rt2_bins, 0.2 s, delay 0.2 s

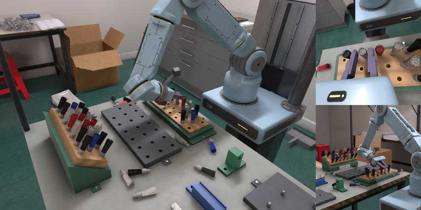R 375 -47 873, -90 0 -44, -1 100 1, 25. Base. Camera 879 525 1307, -49 -69 -53, -83 56 3

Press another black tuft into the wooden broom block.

0 135 119 139 127 125 116 167 128 128 128
